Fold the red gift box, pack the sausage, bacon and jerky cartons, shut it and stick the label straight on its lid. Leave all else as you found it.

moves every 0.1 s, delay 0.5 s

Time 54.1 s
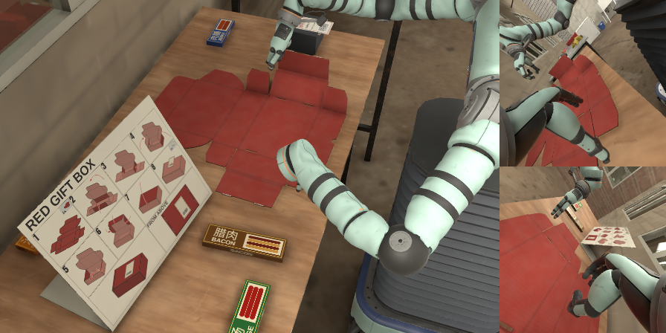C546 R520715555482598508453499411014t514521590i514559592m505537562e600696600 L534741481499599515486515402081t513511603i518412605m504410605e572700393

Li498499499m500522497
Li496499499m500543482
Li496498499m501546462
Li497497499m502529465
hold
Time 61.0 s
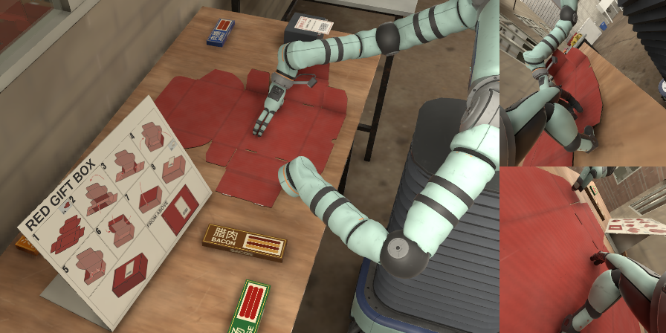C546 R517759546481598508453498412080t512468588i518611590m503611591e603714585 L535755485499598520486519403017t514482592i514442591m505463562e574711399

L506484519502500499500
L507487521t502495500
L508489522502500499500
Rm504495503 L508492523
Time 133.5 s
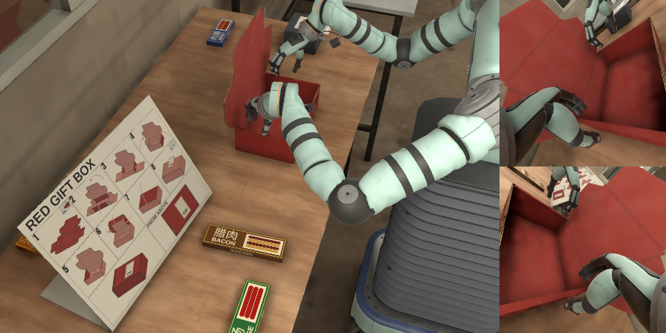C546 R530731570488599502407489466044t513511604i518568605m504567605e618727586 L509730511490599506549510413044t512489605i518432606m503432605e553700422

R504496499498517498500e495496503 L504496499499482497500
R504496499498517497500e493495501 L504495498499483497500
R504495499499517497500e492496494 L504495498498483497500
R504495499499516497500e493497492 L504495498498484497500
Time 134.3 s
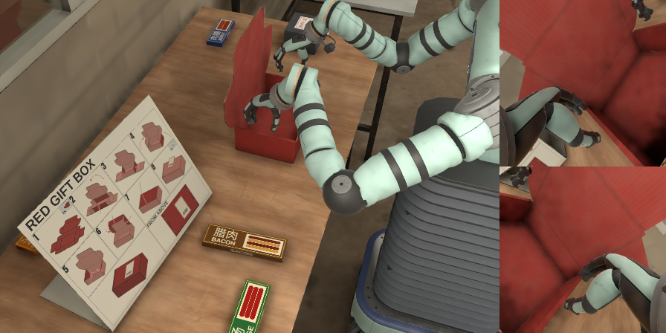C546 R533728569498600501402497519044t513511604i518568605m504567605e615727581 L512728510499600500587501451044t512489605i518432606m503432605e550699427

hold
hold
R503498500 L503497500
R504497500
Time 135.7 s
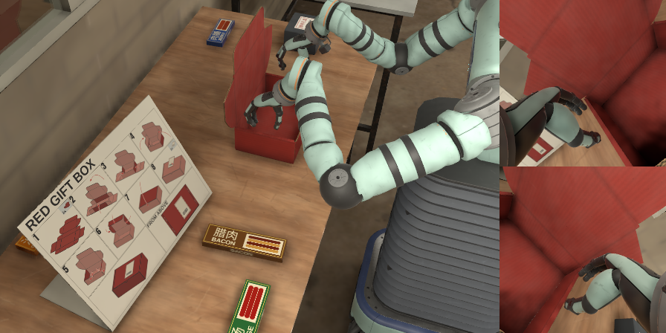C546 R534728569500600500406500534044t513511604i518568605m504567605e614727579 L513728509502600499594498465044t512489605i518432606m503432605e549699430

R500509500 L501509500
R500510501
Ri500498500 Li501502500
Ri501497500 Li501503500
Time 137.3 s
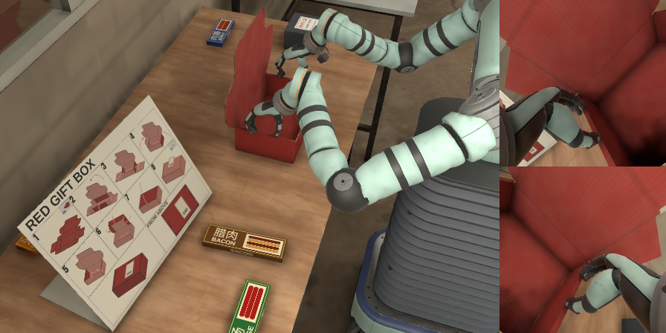C546 R534735569500600500406500534043t513512605i518569606m504567605e616728581 L513735511501600500594499467045t512489604i517431605m503432605e551703432

Rt500496501
R499512501t499492501i501496500m500504501 L499515500t501503501i500503501m500497500
R498497501t500485500i501502500m500509500 L499507500t501510501i501496501m500491500
R500480503t500476498i501510500m500514500 L499495500t501518500i501488500m500486500
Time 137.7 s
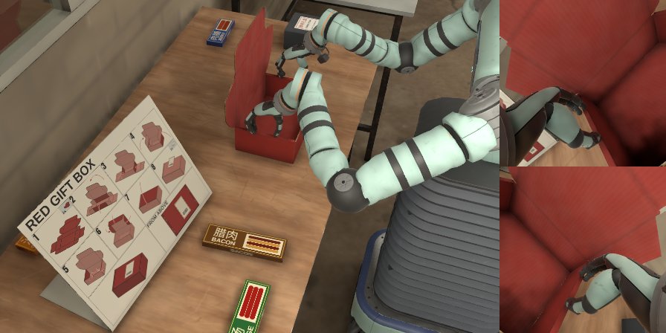C546 R534735569500600500406500534044t512512604i517569606m504567605e616728581 L513735511500600500594500467045t513489604i518431605m503432605e551704431

R512473509499498501500t500483498i500514500m500513500 L500482499t501521498i501482499m500487500
R528478515499496503500t500494500i500512500 L503471496t500510499i500485499
R539485520498494505500t500501501 L511477478501500500500t499501500i499494499
R542490523497492505500t500503501 L516492459i499500500
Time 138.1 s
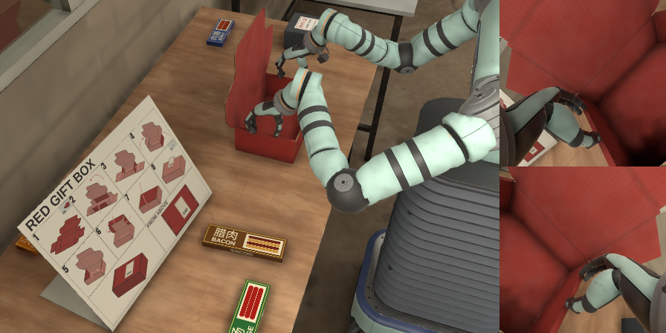C546 R534735569501600500406501534046t513511605i518570606m504569606e616728581 L513735511500600500594500467046t513489605i518431606m503431605e551704431

R540492523497492505500i499500500e537508523 L514500450501500499500
R538494523497492505500e538506522 L510502448502499498500
R538495524497491505500e540506518 L508503448t500499500
R537495522497492504500e537504514 L507502448501500499500
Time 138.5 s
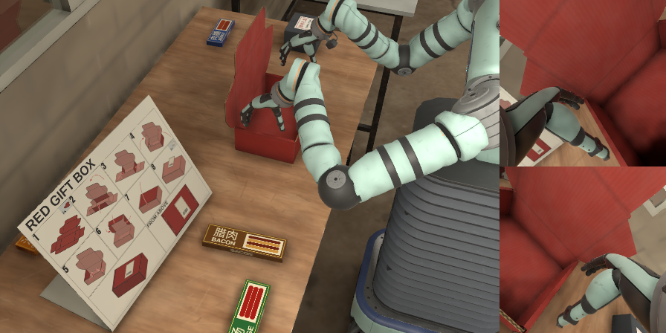C546 R540727574498600498405499530079t512491604i518584606m504583606e617729581 L512727509502600500594499467080t514509604i518415605m503417605e549700431

R524496514498495502500 L504501448501500499500
R509498505 L501502448502499499500
L498503447502499499500
L495503448501499499500
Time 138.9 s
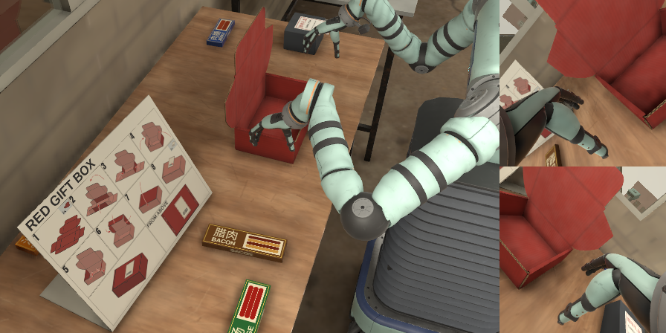C546 R557723584490599493402491518077t512494605i518584606m504584606e634733590 L518727487502600503595499468077t513506605i518416605m503416605e557698410

L493502449501499499500
L491502449502499499500e527475481
L490502449502499499500e523480486
L488502450502499499500
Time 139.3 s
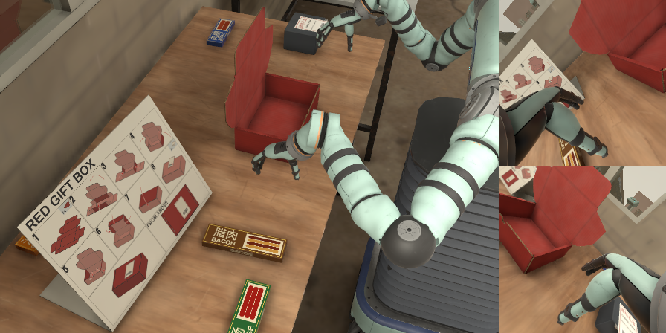C546 R565722588487599490401488512077t512494605i517584606m504584606e644734593 L519728464503600506595499468077t513505605i518416605m503416605e571689389

L486503450502499499500
L486502451502499500500
L487502450502499500500e508507497
L488503450e507515498
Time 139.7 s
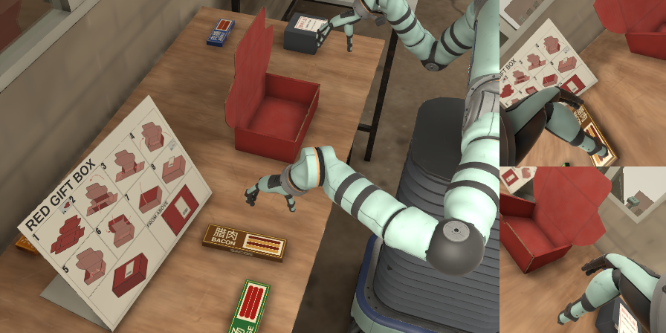C546 R565722588487599490401489512077t512494605i517584606m504584606e644734593 L514729442505599509595498469077t513505605i518416605m503416605e584677378

L490503450501500499500
L491503450501499499500
L493503450
L496503454500500500500
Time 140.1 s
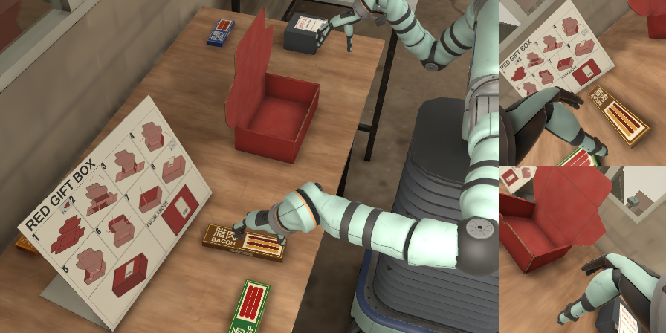C546 R565722588488599490401489512077t512494605i517584606m504584606e644734594 L508731420506599513595498470077t513505605i518416605m503416605e591671374

L499501473
L501499492
hold
hold
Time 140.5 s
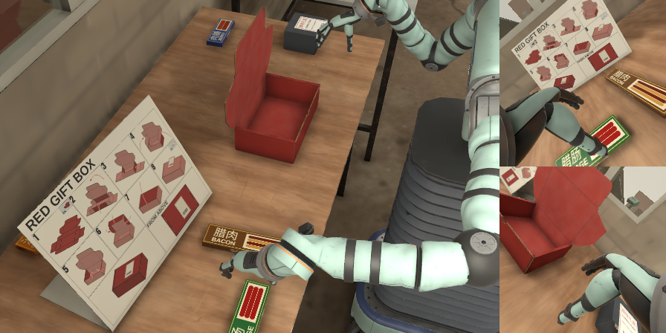C546 R565722588488599490401489512077t512494605i517584606m504584606e644734594 L502732397507598516596498471077t513505605i518416605m503416605e593678374

hold
hold
L501515501499500501500
L501532501499500502500
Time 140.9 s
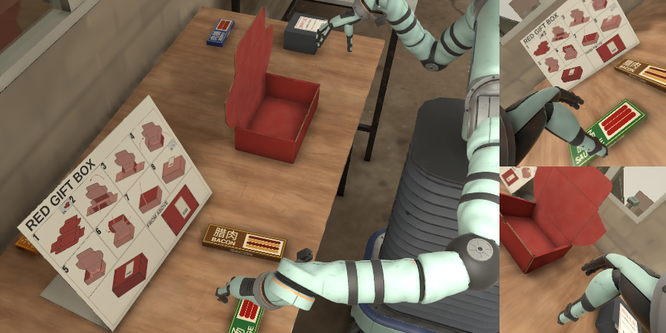C546 R565722588488599490401489512077t512494605i517584606m504584606e644734594 L501733387507598517596498471077t513505605i518416605m503416605e592682374

L500537501500500502500
L501536500
L501526501
L501514501
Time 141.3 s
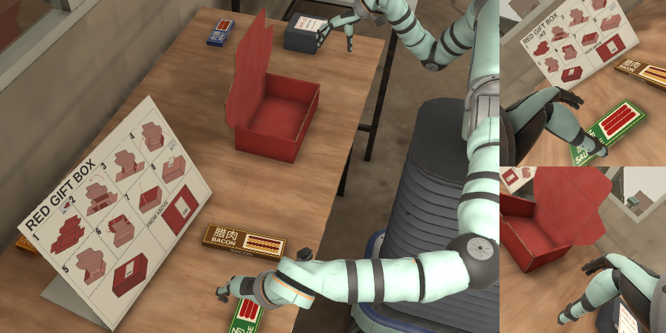C546 R565722588488599490401489512077t512494605i517584606m504584606e644734594 L501734387507598516596498471077t513505605i518416605m503416605e592682374

L502506501
L502503500
hold
hold
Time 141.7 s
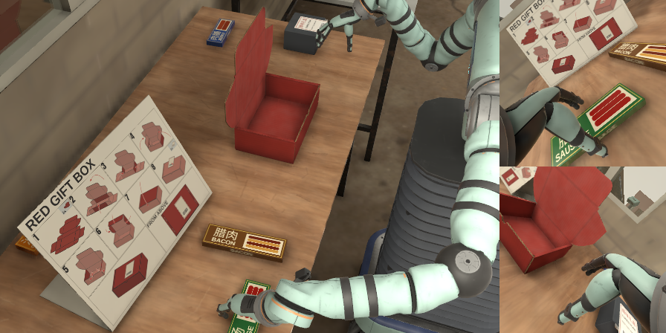C546 R565722588488599490401489512077t512494605i517584606m504584606e644734594 L501751387505599516596499471077t513505605i518416605m503416605e592693377

hold
hold
hold
L501497501
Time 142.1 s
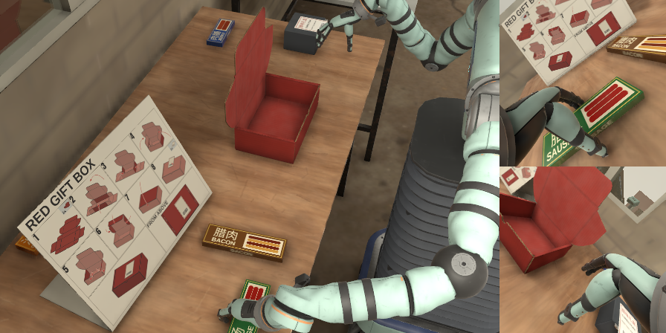C546 R565722588488599490401489512077t512494605i517584606m504584606e644734594 L501754387505599516596500471077t513505605i518416605m503416605e591696379

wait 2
L501498501
hold
Lt500497500i500502500m500502500
Lt500495500i500505500m500505500
hold
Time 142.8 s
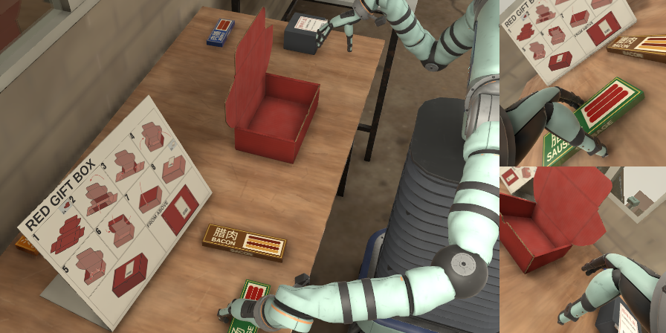C546 R565722588488599490401489512077t512494605i517584606m504584606e644734594 L501754387505599516596500471077t513505605i518416605m503416605e591696379

Lt500496500i500504500m500505500
Lt500496500i500504500m500505500
Lt500496500i500504500m500505500
Lt500496500i500504500m500505500
Lt500496500i500504500m500499500
Lt500496500i500504500m500498500
Lt500496500i500504500
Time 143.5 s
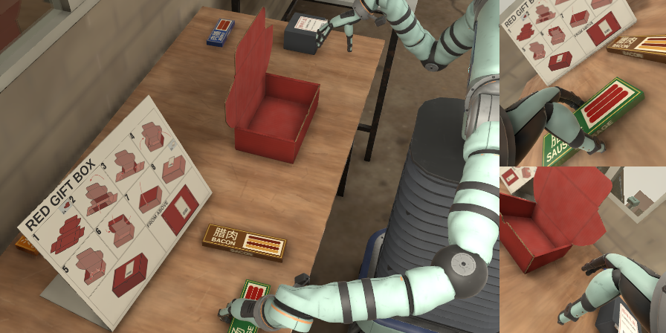C546 R565722588488599490401489512077t512494605i517584606m504584606e644734594 L501754387505599516596500471067t513500605i518421606m503421605e591696379

Lt500496500i500499500
Lt499500500i500499500
Lt500494500i500504500m500503500
Lt500488500i500509500m500505500
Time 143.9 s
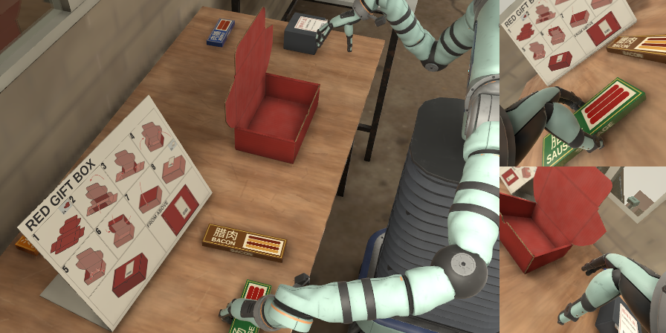C546 R565722588488599490401489512077t512494605i517584606m504584606e644734594 L501754387505599516596500471057t513495605i517426606m503425605e591696379

Lt501483498i500511499m500506499
hold
Lt501483498i500513499m500505499
hold
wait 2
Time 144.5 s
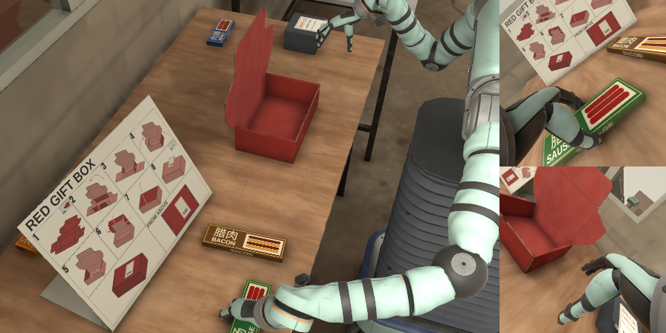C546 R565722588488599490401489512077t512494605i517584606m504584606e644734594 L501754387505599516596500471051t513491605i518428605m503427605e591696379

L501497501
L501492501
L501485501
L502474500
L503465503
L507469520500502501500
L511478537501503502500
L513482545501503502500
L514483547501504502500
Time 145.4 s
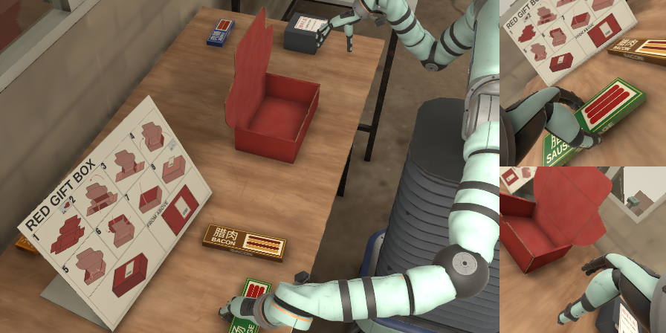C546 R565722588488599490401489512077t512494605i517584606m504584606e644734594 L501751387505599516596500471051t513491605i518428605m503427605e592694378

L514484547501504502500
L514485546501504502500
L514485547501504502500
L514486547501504501500
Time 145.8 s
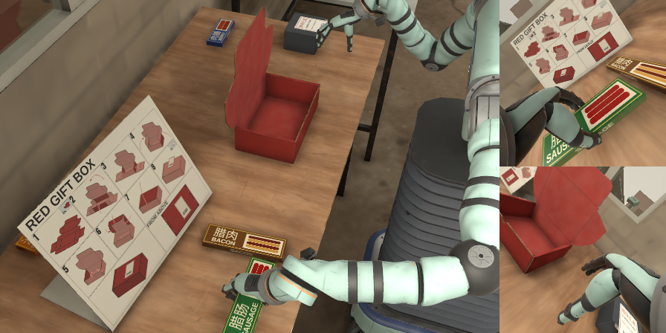C546 R565722588488599490401489512077t512494605i517584606m504584606e644734594 L503740395504599516595501469051t513491605i518428605m503427605e595685374

L514487547502504501500
L514487547502504502500
L514487547501504502500
L514488548501504502500
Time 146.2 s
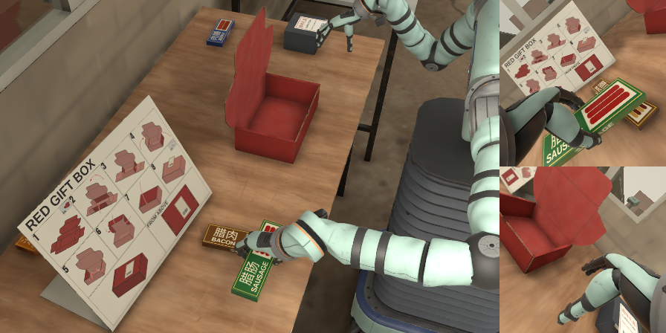C546 R565722588488599490401489512077t512494605i517584606m504584606e644734594 L509734416501599516593504464051t513491605i518428605m503427605e597678372

L514489548501504502500e482518509
L514490547501504502500e480524512
L514491547501504502500
L514491547501504503500
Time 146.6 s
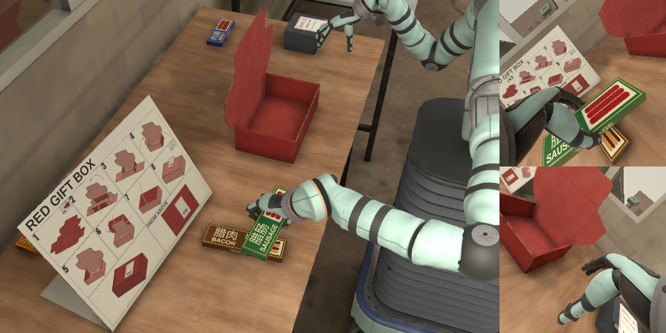C546 R565722588488599490401489512077t512494605i517584606m504584606e644734594 L515729436500599517591507459051t513491605i518428605m503427605e593674373

L514492548501504503500
L514493545501504502500
L509494528
hold
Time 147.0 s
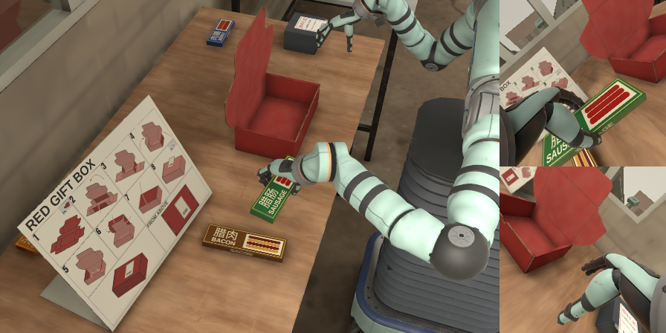C546 R565722588488599490401489512077t512494605i517584606m504584606e644735594 L521725457498598518588510454051t513491605i518428605m503427605e585680378

hold
hold
hold
hold
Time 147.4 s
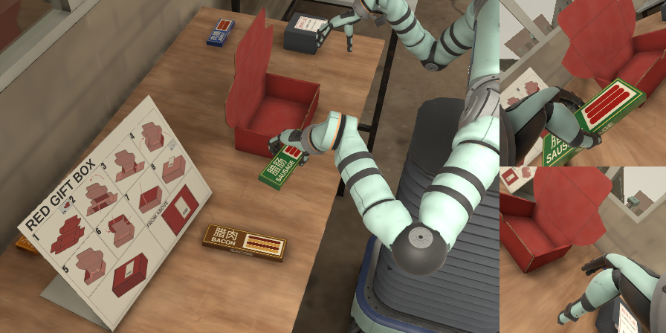C546 R565722588488599490401489512077t512494605i517584606m504584606e644734594 L527722477496598519585513449051t513491605i518428605m503427605e573691387

L500499500
hold
hold
hold
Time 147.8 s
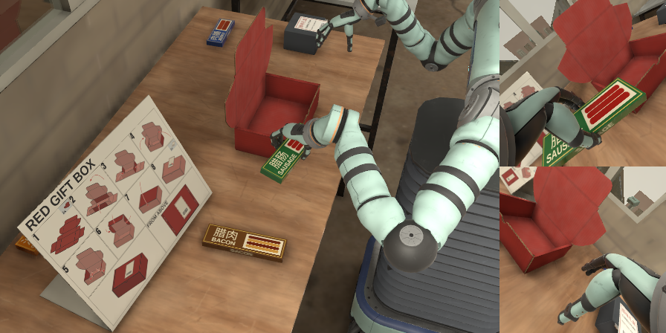C546 R565722588488599490401489512077t512494605i517584606m504584606e644734594 L528722480496598519585513448051t513491605i518428605m503427605e572692389

L499500522500497498500
L496501545499494497500t502484498i499512499m501505500
L495500555499494496500
L496500556499494496500
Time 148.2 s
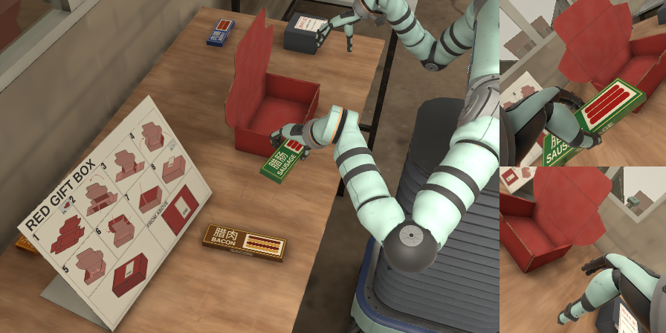C546 R565722588488599490401489512077t512494605i517584606m504584606e644735594 L527722480496598519585513448051t513491605i518428605m503427605e572692389

L497500555499494496500
L497500554499494497500e479511562
L497501553499494497500
L497502553499494496500
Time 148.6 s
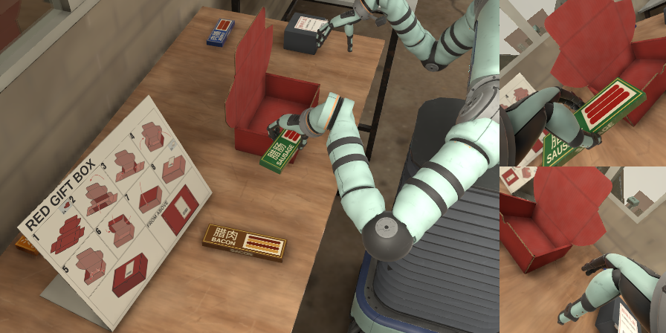C546 R565722588488599490401489512077t512494605i517584606m504584606e644734594 L526723492498598518588510453051t513491605i518428605m504427605e565697398

L496503553500495498500
L496506550
L498521532501499500500
L500538513
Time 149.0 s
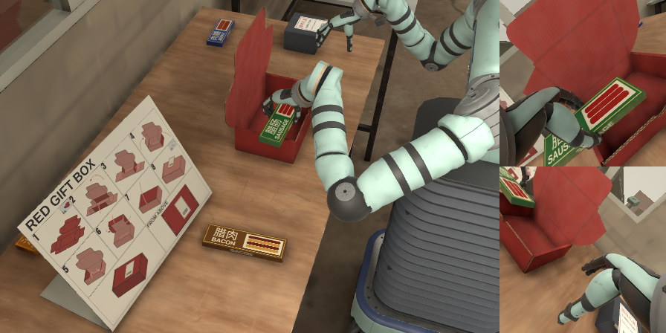C546 R565722588488599490401489512077t512494605i517584606m504584606e644734594 L524724516503599516592503461051t513491605i518428605m504427605e553703425

L501548502
L501549499
L501535498
L501520498
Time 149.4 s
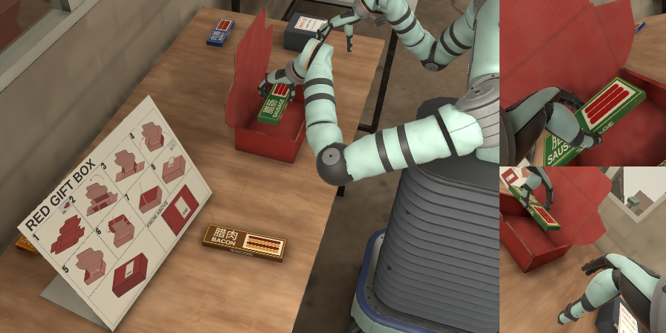C546 R565723589488599490401489512077t512494605i517584606m504584606e644734593 L523728538506599515594500466051t513491605i518428605m504427605e550703449

L501510498
L501504499
hold
L501499499
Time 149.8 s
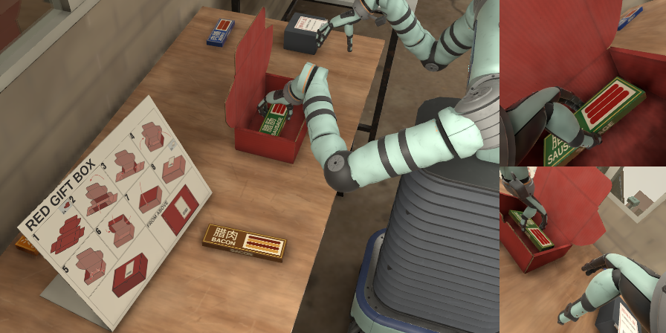C546 R565722588488599490401489512077t512494605i517584606m504584606e644734593 L523748540506599516594500467051t513491605i518428605m504427605e555711452

hold
hold
hold
hold
